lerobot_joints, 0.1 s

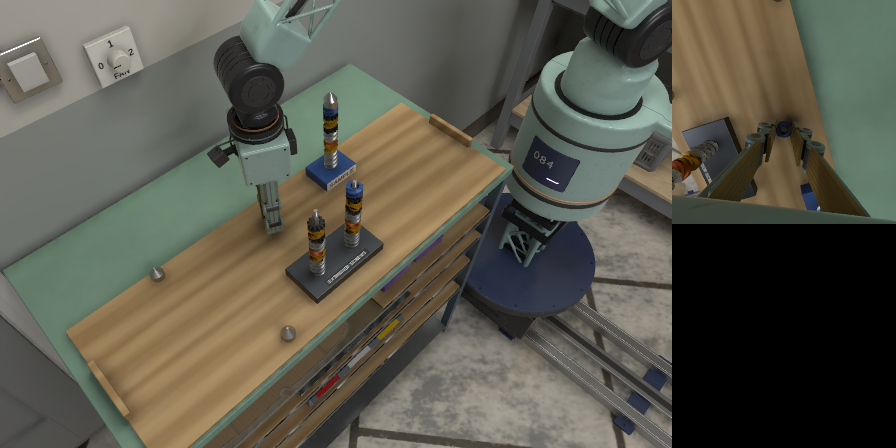R joints 19 43 96 0 41 6, 801 -269 48, 0 0 -100, -43 -90 0, 28. Torso joints 85. Camera 1145 269 858, -42 -43 -80, -72 69 0
{"j1.pos": 19.2, "j2.pos": 42.6, "j3.pos": 96.3, "j4.pos": -0.1, "j5.pos": 41.2, "j6.pos": 6.3, "grip.pos": 16, "t1.pos": 85.5}

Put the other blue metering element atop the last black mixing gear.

{"j1.pos": 18.1, "j2.pos": 39.6, "j3.pos": 95.6, "j4.pos": -0.1, "j5.pos": 44.7, "j6.pos": 3.8, "grip.pos": 12, "t1.pos": 85.7}
